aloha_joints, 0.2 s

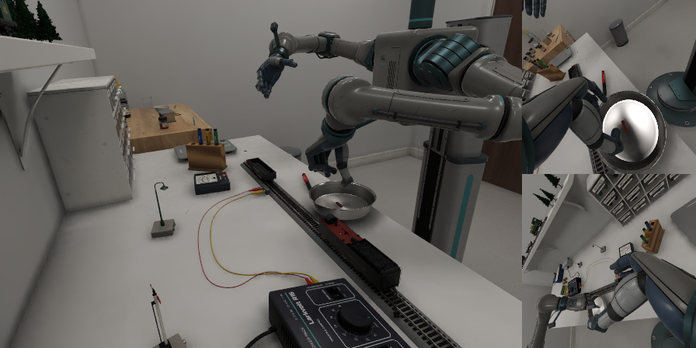R joints 115 66 72 123 123 37 -116, 455 4 282, -31 93 -20, 85 17 -50, 93, tips 15 -10 122, 21 103 119, 4 105 123, -13 105 119, -28 101 98. L joints 139 109 42 125 76 98 101, 350 299 71, -14 5 -99, -30 95 10, 34, tips 15 -12 112, 15 -84 112, 7 -37 87, -9 -32 78, -18 -32 70. Torso joints 702. Camera 523 945 364, 0 -92 -38, -100 3 -5
[2.427, 1.905, 0.725, 2.175, 1.323, 1.714, 1.766, 0.36, 0.015, -0.012, 0.112, 0.015, -0.084, 0.112, 0.007, -0.037, 0.087, -0.009, -0.032, 0.078, -0.018, -0.032, 0.070, 2.012, 1.146, 1.265, 2.143, 2.139, 0.641, -2.017, 1.00, 0.015, -0.010, 0.122, 0.021, 0.103, 0.119, 0.004, 0.105, 0.123, -0.013, 0.105, 0.119, -0.028, 0.101, 0.098, 0.702]

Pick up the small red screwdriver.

[2.434, 1.879, 0.708, 2.190, 1.333, 1.696, 1.727, 0.19, 0.017, -0.023, 0.105, 0.017, -0.073, 0.105, 0.007, -0.037, 0.086, -0.009, -0.031, 0.078, -0.018, -0.033, 0.070, 2.011, 1.146, 1.265, 2.143, 2.139, 0.641, -2.018, 1.00, 0.015, -0.010, 0.122, 0.021, 0.103, 0.119, 0.004, 0.105, 0.123, -0.013, 0.105, 0.119, -0.028, 0.101, 0.098, 0.702]
